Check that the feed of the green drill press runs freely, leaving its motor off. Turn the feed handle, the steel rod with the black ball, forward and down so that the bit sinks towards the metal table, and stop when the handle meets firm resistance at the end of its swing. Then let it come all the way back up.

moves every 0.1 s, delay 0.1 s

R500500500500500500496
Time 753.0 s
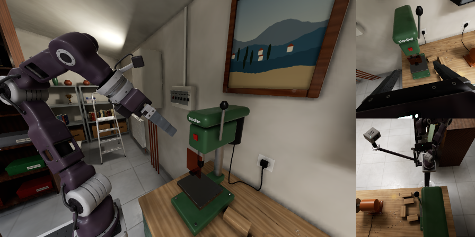C516 R488532341555571544558506419110e396503332

R504498501501500501500
R512495503502500501482
R526490505505499502500
R541482507509498504477
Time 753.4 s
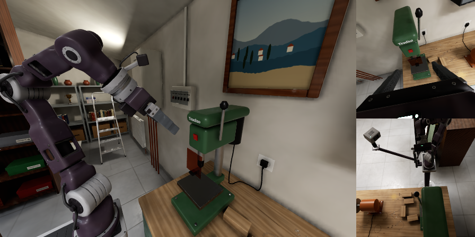C516 R492530342554571546558508419093e399502332

R549478509511498505500
R552476508511498505487
R553476509511498505500
R553477510511499505500
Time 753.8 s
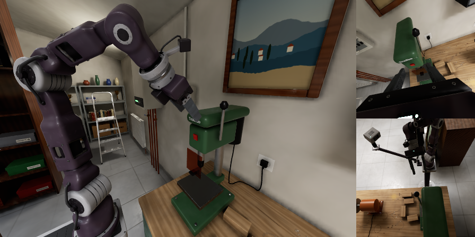C516 R513521345546567558559525423066e422494325

R554479512511499506500
R554482516511498506500
R544489516510498504500
R530495514507499502500
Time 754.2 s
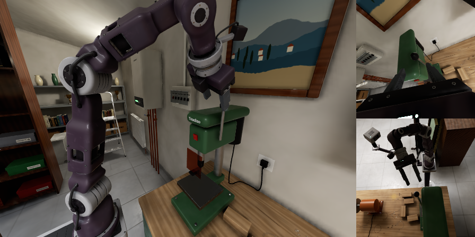C516 R535513351538563568558542430066e451495318

R516498508504500501500
R506499503
hold
hold
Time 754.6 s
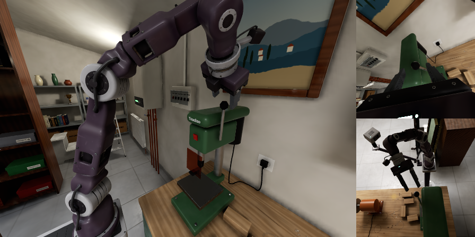C516 R541513354536560571557546432066e462498317

R503505506
R506510513501500500490
R507513517
R508514517500500500478
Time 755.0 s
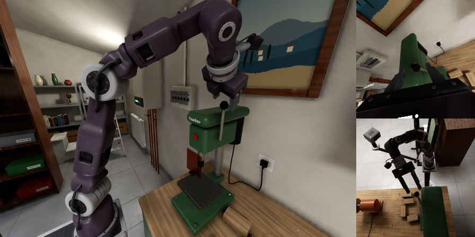C516 R542516358536559572557547433064e461498318

R506512514
R504508509
R502504505
hold
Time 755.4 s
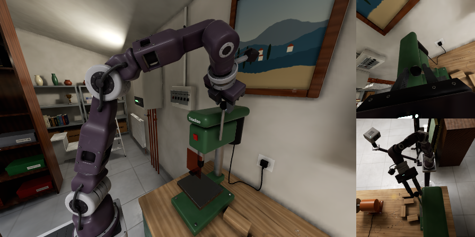C516 R545520363536559572558546433044e462498320

hold
R500499500500500500476
hold
hold
hold
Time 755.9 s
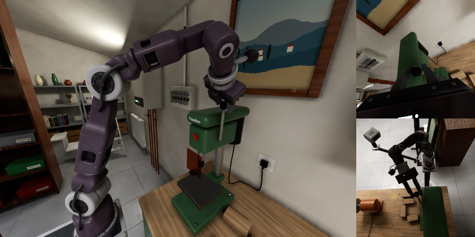C516 R545520363536559572557546433044e462498320

hold
R500500500
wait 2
R495501497499498499500
R490502493499495499500
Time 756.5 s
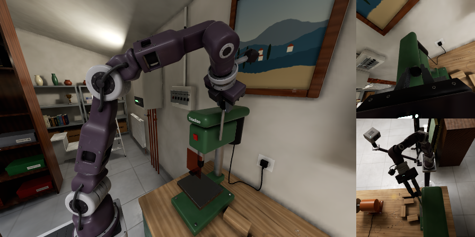C516 R545520363536560572557546432032e462498320

R481506488497491499500
R475511483495488498500
R470517479494487496500
R468523478493486494500
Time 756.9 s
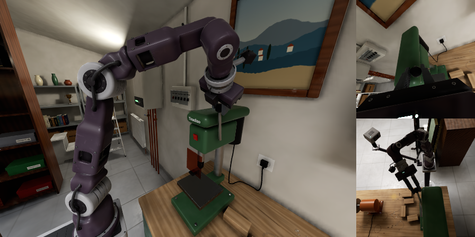C516 R539522359531560574564544437032e459497318

R470529478491487493500
R473533480490489492500
R477537483490491491500
R481540485489492491500
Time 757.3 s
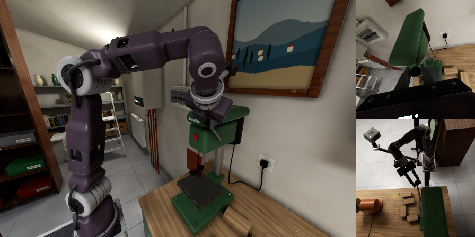C516 R525534350523564573580530448033e450495317

R486543488487494491500
R490545491487495490500
R495544494487497490500
R499540497487499492500
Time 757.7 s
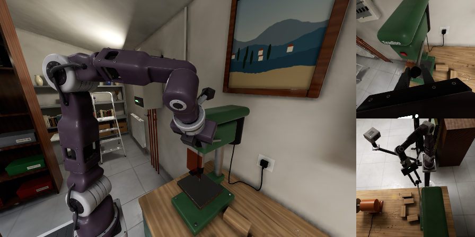C516 R518552345527570566588509454033e442494319

R503534499489500493500
R504527500491501494500
R505520501493502496500
R504514501495502497500
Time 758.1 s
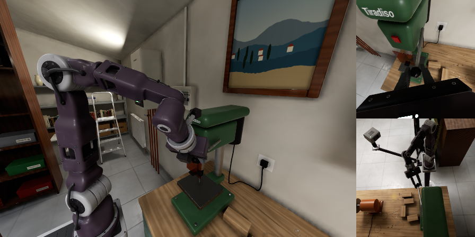C516 R518567344535576555589493454032e439494321

R504509501497501498500
R503506500498501498500
R503504500498501499500
R503504500498501499500
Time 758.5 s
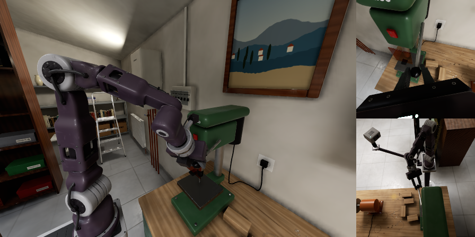C516 R519571345538577551588488454032e439494321

hold
hold
R501498499501501500500
R499491498503500502500
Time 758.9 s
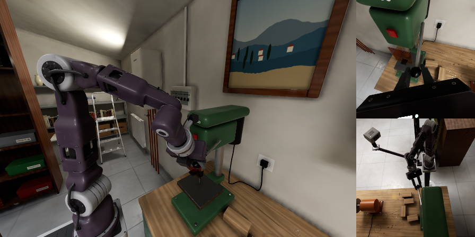C516 R519571345538577551588487454032e439494321

R498477498506499505500
R497467498509499508500
R500459500512501510500
R504455502513503510500
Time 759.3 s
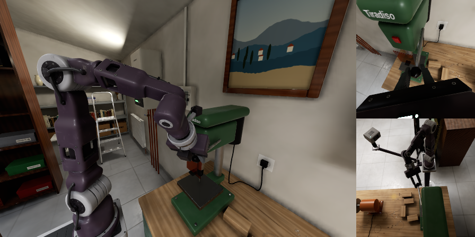C516 R518564344533577555589495455032e439494320

R509455506513505510500
R513456509512506510500
R518457512511508510500
R522460515511510509500
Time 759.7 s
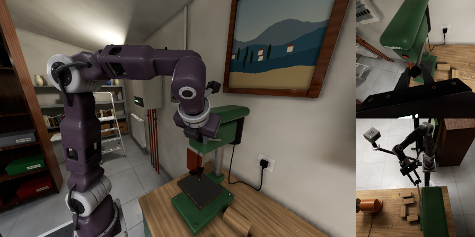C516 R520543346522570568586519453033e447495319

R526464518510512508500
R529468519509513507500
R531473521508514506500
R530479520506514504500
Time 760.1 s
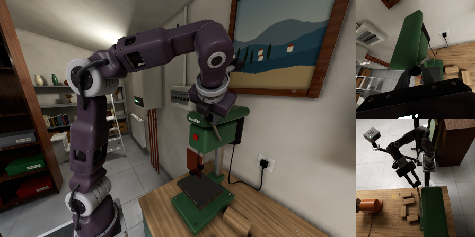C516 R530528353522564573574537444033e456497318

R527485518505513502500
R524489516504512501500
R517493511503509500500
R511496507502506500500e500500499
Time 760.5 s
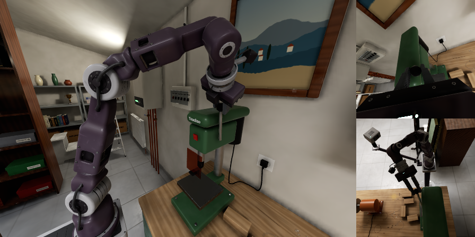C516 R540522360531561573563545436033e462498320

R505498504
R502499501
hold
hold
R500500500500501500516
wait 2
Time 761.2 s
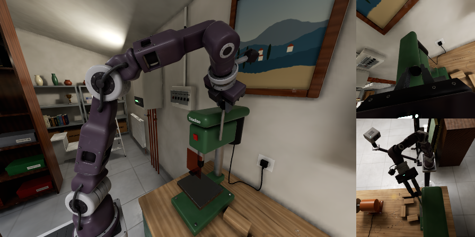C516 R545520363536560572558546433032e462498320

hold
hold
hold
R498497497500500499527
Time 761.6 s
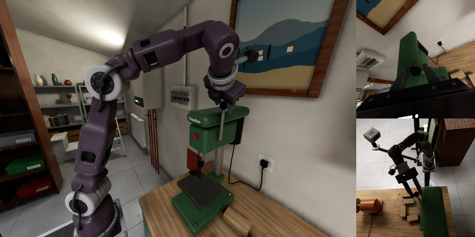C516 R545520363536560572558546432048e462498320

R495492491501500499500
R490486482502500498500
R483482475502500497500
R476484471503500496500
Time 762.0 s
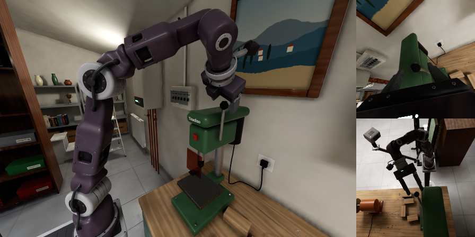C516 R542517359537558572558546433075e459498318

R470487469503500495500
R471491474503499496500
R478495481502499497500
R486498489
